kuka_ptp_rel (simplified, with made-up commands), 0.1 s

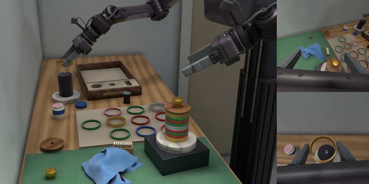R joints 21 49 -28 96 -28 -45 -105, 642 -325 175, 74 -9 -66, -12 -99 0, 69. L joints -20 47 44 122 -74 2 -123, 458 332 323, 67 -51 -54, -61 -79 -1, 110. Torso joints 821. Base. Camera 922 1054 587, -37 -85 -37, -91 40 0

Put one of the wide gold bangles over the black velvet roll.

R: PTP_REL {A1 0.05, A2 -0.04, A3 -0.31, A4 -0.70, A5 0.56, A6 0.50, A7 -0.33}
R: GRIP(63.1)
